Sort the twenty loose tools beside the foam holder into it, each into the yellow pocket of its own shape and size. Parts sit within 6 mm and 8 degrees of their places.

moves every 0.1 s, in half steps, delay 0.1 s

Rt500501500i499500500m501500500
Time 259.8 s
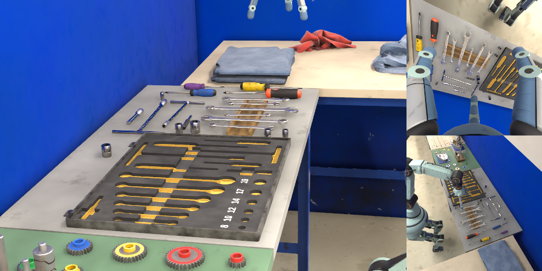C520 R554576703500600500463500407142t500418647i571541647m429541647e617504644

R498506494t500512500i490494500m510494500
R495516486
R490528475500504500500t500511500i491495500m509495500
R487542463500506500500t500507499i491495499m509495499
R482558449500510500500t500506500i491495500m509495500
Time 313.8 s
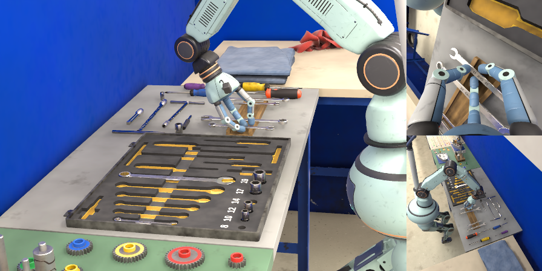C520 R526646681552584485419554524017t500484647i514508647m485509647e543532653

Rt500502499i498499499m502499499
Rt500504498i493497497m506497497
Rt500501500i497499499m504499499
R500498500i496499499m505498499
R500486500m505499500
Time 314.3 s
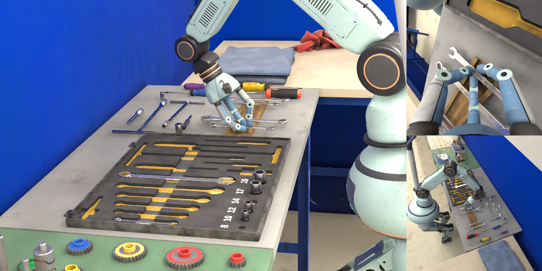C520 R526646681552584485419554524012t500489646i513506647m486507647e543532653

R498470497i495499499m506498499
R492456481
R483448461i494499498m507498498
R470456431499498498500i493498497m507498497
R456470404i492498497
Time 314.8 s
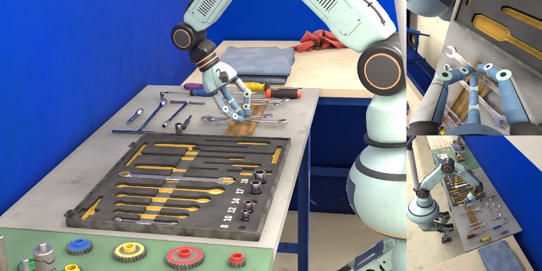C520 R524636675552584485419554524011t500488647i513507648m487506648e546527649

R451488393499500498500m508498497
R451496388499500498500i491498496m508498496
R449500387499500498500
R448500385499498498500i490498496m509498496
R451500388i490498495m509499495
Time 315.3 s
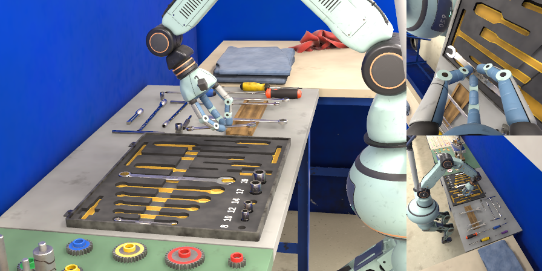C520 R511633645554583486420556522011t500488647i513506648m487506648e542526636

R449500387497500499500m510499495
R451500388i489498495
R449502387499500498500
R448502385499500498500i489498495m511498495
R449502390497500499500i488498495
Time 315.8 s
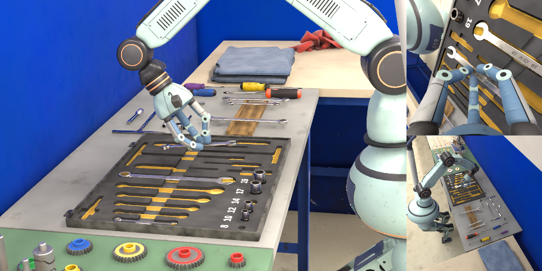C520 R497633614555582487420557521011t500488647i513506647m487506647e534531623

R449500387497500499500t500500499m512498494
R449500387499498498500i487498494
R449504387m513499494
R450508391
R455516402497500499500
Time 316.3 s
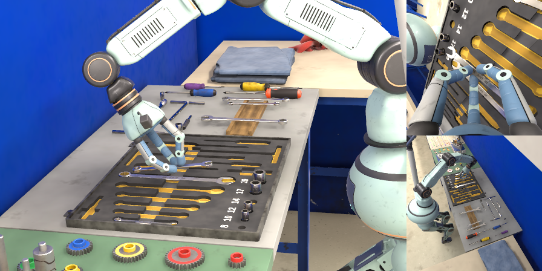C520 R483633584557581487421558519010t500488646i513506647m488506647e525543608

R464524418i490498495m509499496
R476530446t500503499i491497496m508497496
R488530475t500505498i489495495m510495495
R494518492
R500506500
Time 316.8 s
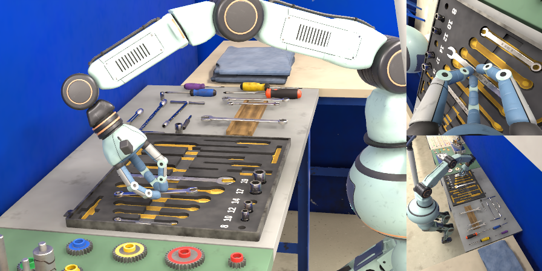C520 R476640568557581486421559519008t500491645i512505647m487505647e519559598

R501500502500500500500i490498496m510498496
Rt500499500i491499496m509499496
Ri492500496m508500497
R498502501t500498501i493500497m507500498
R498508501499500503500
